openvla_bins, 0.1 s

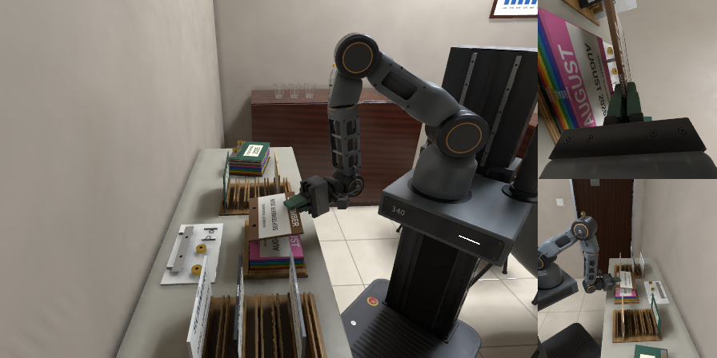R 58 74 821, -88 34 -34, -16 -87 -46, 5. Base. Camera 569, -1 -89 -46

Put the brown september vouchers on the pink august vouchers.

128 133 131 128 129 127 0 128 128 128
